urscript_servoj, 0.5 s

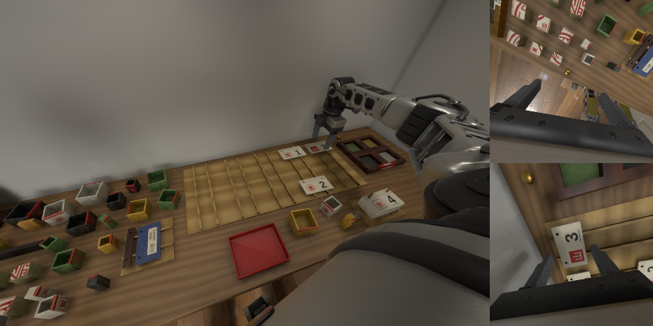R joints 56 67 -57 52 -101 83 -93, 434 -595 53, 0 0 -100, -97 25 0, 71. L joints 89 85 -89 134 90 -90 49, 300 312 154, 0 0 -100, 0 -100 0, 110. Torso joints 410. Base. Head -31 45. Camera 110 -42 486, 60 -36 -71, -52 -86 0
servoj([0.9854, 1.1639, -1.0021, 0.9076, -1.7579, 1.4504, -1.6245]) # right
rq_move(90) # right
servoj([1.5546, 1.4829, -1.5598, 2.3406, 1.5661, -1.5679, 0.8587]) # left
rq_move(0) # left
set_torso([0.410])
set_base([0.000, 0.000, 0.0000])
set_head([-0.5422, 0.7867])

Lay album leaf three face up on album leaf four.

servoj([0.9493, 1.1298, -1.0100, 0.8566, -1.7535, 1.3938, -1.6452]) # right
set_base([0.000, 0.000, -0.0002])
